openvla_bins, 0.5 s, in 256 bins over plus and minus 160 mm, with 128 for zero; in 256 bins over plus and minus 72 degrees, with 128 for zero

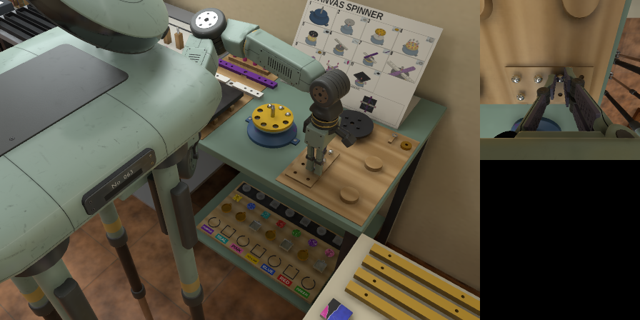R 205 12 1121, 1 71 71, -62 56 -55, 14. Base. Camera 836, -1 -70 -71

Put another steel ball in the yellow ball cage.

101 68 119 128 128 128 26 128 128 128
